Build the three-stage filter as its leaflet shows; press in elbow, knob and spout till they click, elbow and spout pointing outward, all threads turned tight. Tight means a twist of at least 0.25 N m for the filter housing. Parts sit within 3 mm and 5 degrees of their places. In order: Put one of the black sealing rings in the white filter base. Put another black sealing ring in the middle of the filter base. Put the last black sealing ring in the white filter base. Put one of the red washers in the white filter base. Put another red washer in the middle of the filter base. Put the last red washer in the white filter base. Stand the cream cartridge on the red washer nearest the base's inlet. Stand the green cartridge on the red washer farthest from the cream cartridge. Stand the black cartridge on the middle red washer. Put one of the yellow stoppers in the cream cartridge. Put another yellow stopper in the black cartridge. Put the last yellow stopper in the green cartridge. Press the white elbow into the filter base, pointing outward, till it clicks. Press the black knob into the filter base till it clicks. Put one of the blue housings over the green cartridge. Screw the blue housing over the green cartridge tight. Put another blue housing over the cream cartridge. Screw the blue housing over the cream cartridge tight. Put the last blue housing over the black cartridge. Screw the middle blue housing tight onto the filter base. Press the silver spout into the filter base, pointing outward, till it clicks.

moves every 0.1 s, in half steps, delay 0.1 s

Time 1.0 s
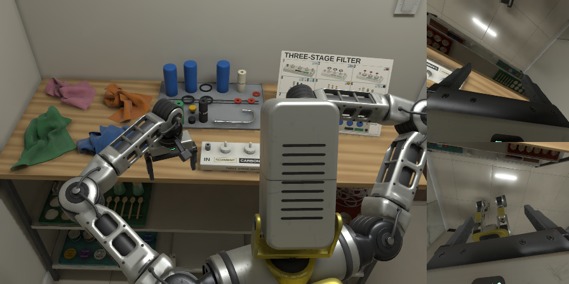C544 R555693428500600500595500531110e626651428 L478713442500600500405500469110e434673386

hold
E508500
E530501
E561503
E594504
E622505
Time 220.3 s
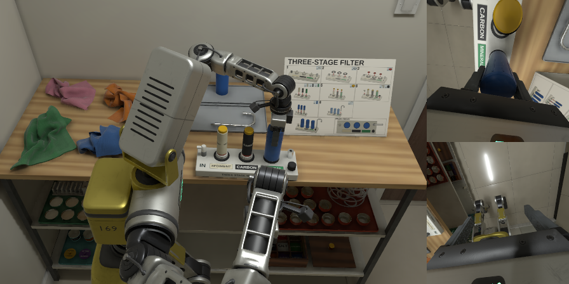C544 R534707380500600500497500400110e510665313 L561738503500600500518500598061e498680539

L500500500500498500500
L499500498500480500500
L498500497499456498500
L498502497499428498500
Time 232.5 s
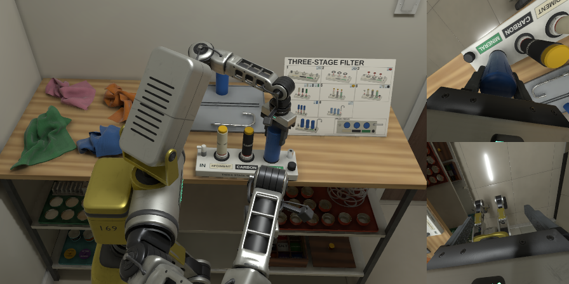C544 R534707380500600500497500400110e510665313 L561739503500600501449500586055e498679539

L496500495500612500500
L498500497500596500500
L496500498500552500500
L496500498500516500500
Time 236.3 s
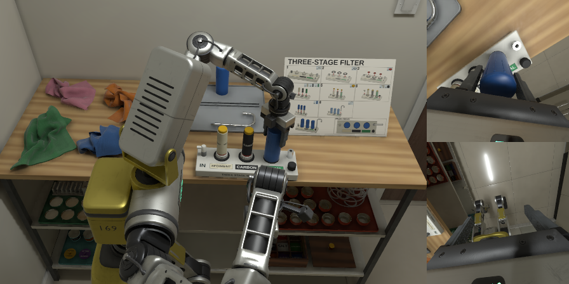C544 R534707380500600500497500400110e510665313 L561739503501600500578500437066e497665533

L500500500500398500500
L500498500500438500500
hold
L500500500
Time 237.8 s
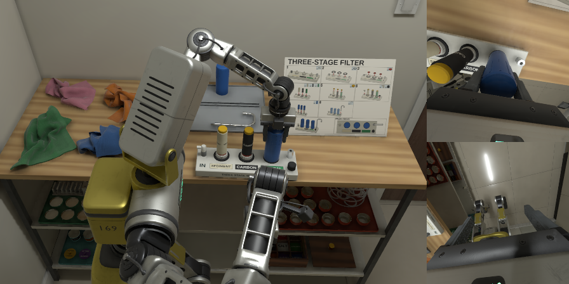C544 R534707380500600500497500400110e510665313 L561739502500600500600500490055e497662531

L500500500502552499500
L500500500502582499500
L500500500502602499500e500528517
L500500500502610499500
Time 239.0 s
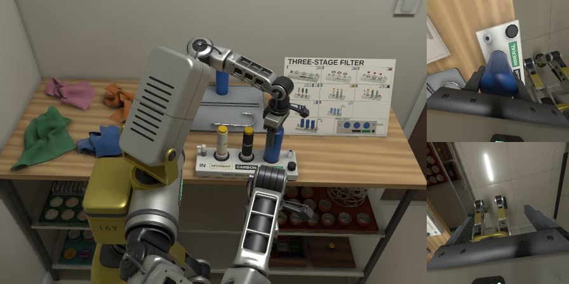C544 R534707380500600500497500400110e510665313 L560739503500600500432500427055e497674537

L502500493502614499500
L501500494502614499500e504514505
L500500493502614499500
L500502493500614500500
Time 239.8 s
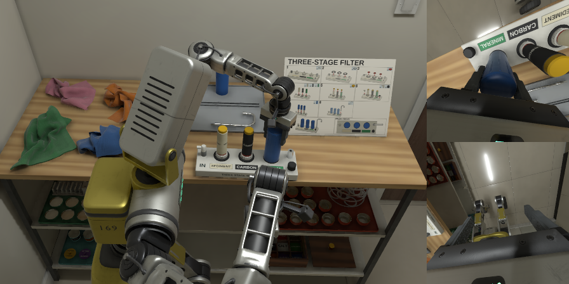C544 R534707380500600500497500400110e510665313 L561739503501600501435500576055e498678539

L495500494500602500500
L496500495500564500500
L500500497500526500500
hold
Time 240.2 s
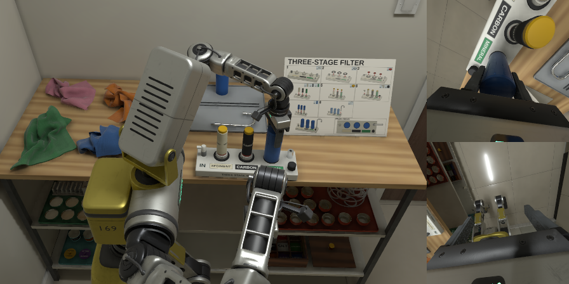C544 R533707380500600500497500400110e510665313 L560739503501600500476500597055e498679539

hold
L500500500500500500500
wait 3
L502500499500500500513
hold
L500500500
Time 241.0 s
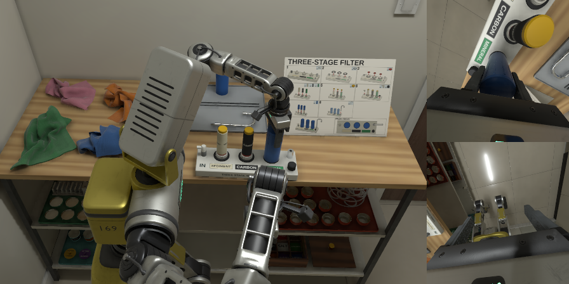C544 R533707380500600500497500400110e510665313 L560739503501600500477500597068e498679539

hold
L500498500
L502478499500502500500
L502452499
L502416499500502500500
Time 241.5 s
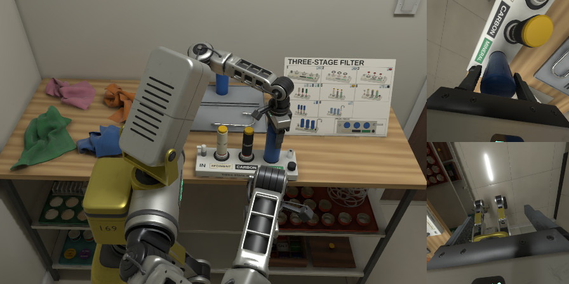C544 R534707380500600500497500400110e510665313 L560736503501600500477500597068e498678539

L502384499
L502366499500496500500
L499360498500488500500e502450473
L498362501500462500500e502444466
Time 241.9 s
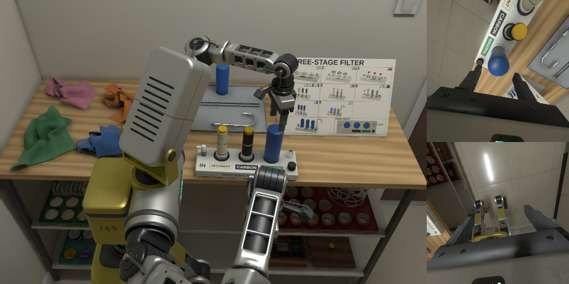C544 R533707380500600500497500400110e510665313 L561711502501600500476500597068e497668534

L499370506500438500500e495428454
L496396518501432502500
L491430534501438502500
L489472558500438500500e475484496
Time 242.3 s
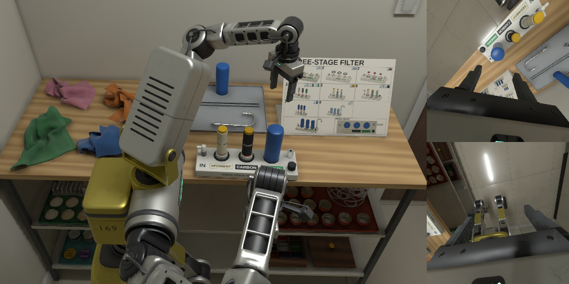C544 R533707380500600500497500400110e510665313 L560686505500600500438500579068e496656527

L485500574500434500500e466494508
L481516582500426500500e461498511
L480522587500420500500e465504516
L482522586500416500500e471506514
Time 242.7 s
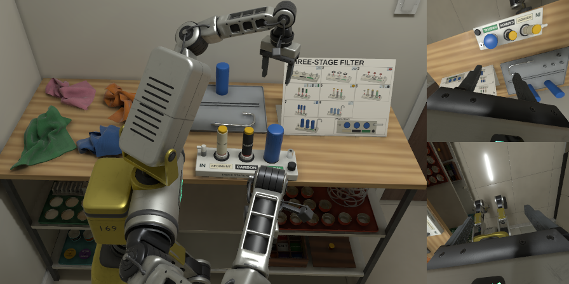C544 R533707380500600500497500400110e510665313 L556686521500600500407500537068e488656529

L482522583500416500500e475500506
L483522580501416502500e478500504
L481520579501414502500
L483520578502414499500
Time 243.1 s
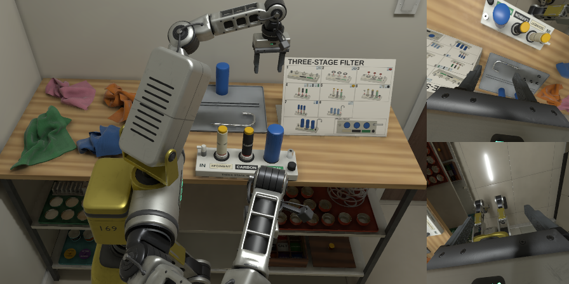C544 R533707380500600500497500400110e510665313 L552690539500600500403500475068e483657531

L483520575502416499500
L479520573501416502500
L478520571501416502500
L477520570500416500500
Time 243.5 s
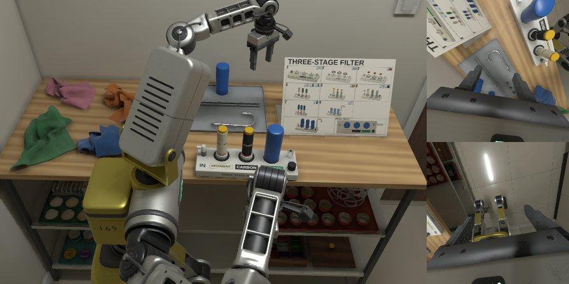C544 R534707380500600500497500400110e510665313 L548695555499600500437500422068e482659533

L476520568500416500500
L473522568500416500500
L470522567503416500500
L467522567503416500500
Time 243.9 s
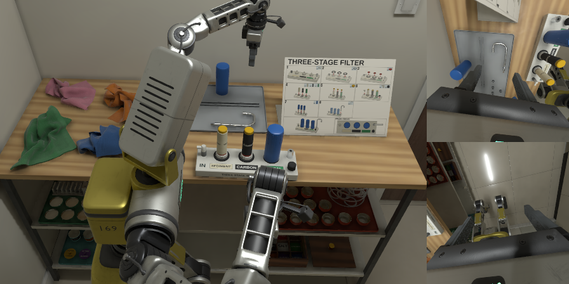C544 R534707380500600500497500400110e510665313 L542699570500600499495499400068e482661534

L465522563500416500500
L461526561500416500500
L455526561500416500500
L451524559500416500500
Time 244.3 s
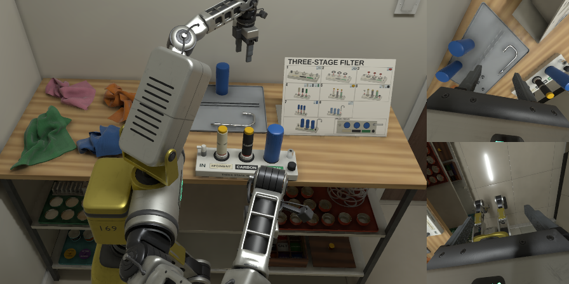C544 R534707380500600500497500400110e510665313 L534705583500600499555499417068e481664537

L447526557501416502500
L442528553501418502500
L439528548501420502500
L431530544500420500500
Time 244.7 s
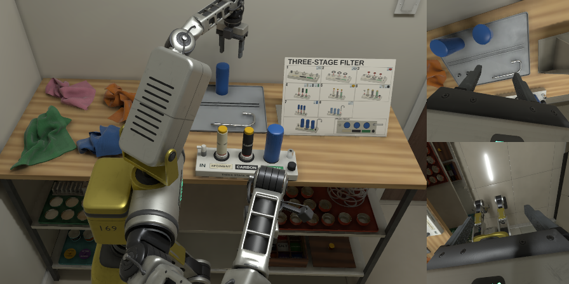C544 R534707380500600500497500400110e510665313 L522710595500600499594500465068e479668539

L424532542500418500500
L417534542501416502500
L411536544501416502500
L402540546500418500500
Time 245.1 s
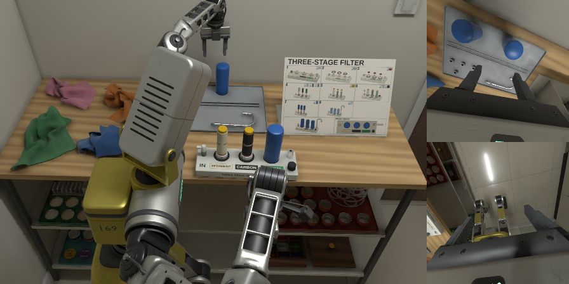C544 R533707380500600500497500400110e510665313 L505717604500600500597500526068e471673542

L399542545500424500500
L420540537500444503500
L449536525500464503500
L476522511501482502500
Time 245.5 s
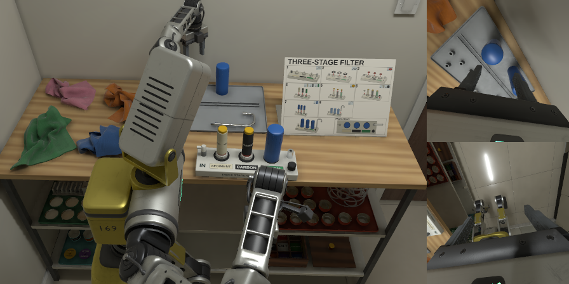C544 R533707380500600500497500400110e510665313 L487726613501600499573500568068e468680544

hold
L497498500
hold
hold
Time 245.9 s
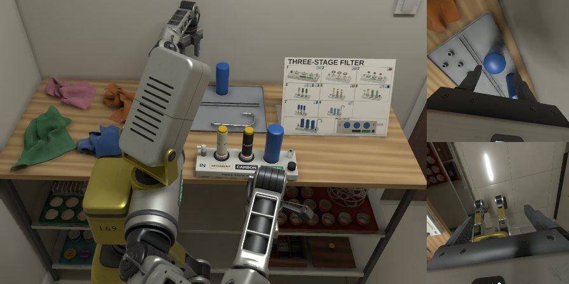C544 R534707380500600500497500400110e510665313 L485728614500600500570500572068e467680544

hold
L499500498499490498500
L496500498498476497500
L495500496496460495500
L494500495495446494500
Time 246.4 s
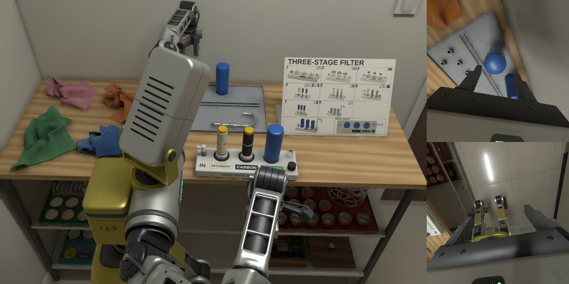C544 R534707380500600500497500400110e510665313 L484728614502600499560499580068e466680544

L492500496495436494500
L493498498496430491500
L493498498497428490500
L493500498500428490500
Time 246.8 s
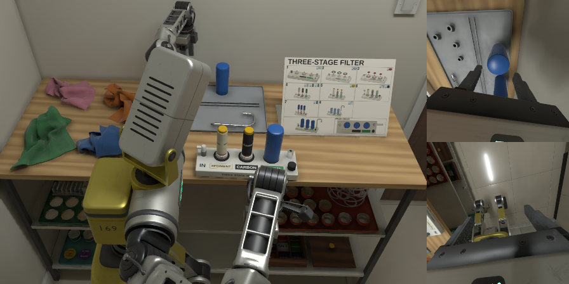C544 R534707380500600500497500400110e510665313 L483728613509600499516500599068e461678543

L493500498500432490500
L493498498501440492500
L492500499501454494500
L493500498501468494500e476492491
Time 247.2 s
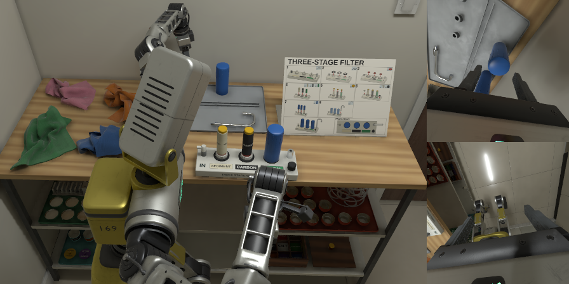C544 R533707380500600500497500400110e510665313 L481728612515599505469500595068e454673540

L497500500500484497500
hold
L500500500500500500500
hold
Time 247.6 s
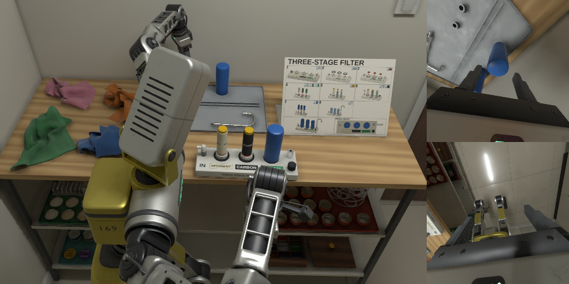C544 R534707380500600500497500400110e510665313 L481728612516599507459500591068e452673539

hold
L500516500
L501536502
L505552504
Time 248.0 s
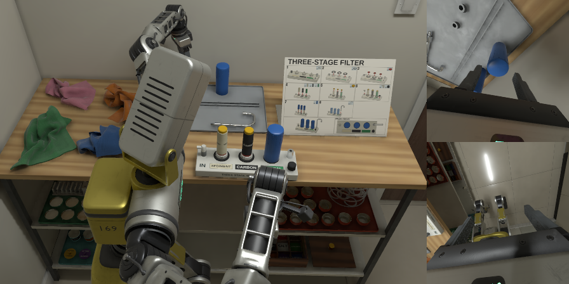C544 R534707380500600500497500400110e510665313 L480730612516599507459500591068e452674539

L508562504
L511562504
L508554504
L505538504
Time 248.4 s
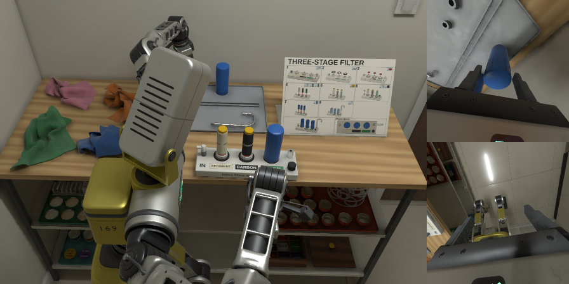C544 R534707380500600500497500400110e510665313 L482743613516599506459501591068e452679541

L504524502
L503512500
hold
L500500500
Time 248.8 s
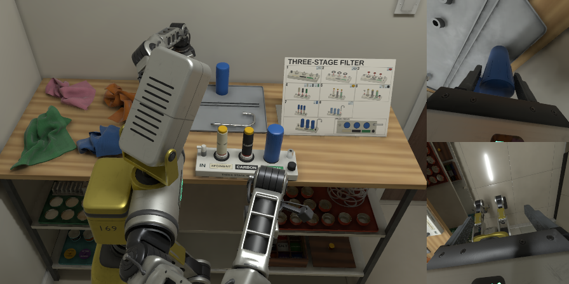C544 R534707380500600500497500400110e510665313 L483748613516599507459500591068e453680542

hold
L500500500501500502476
hold
hold
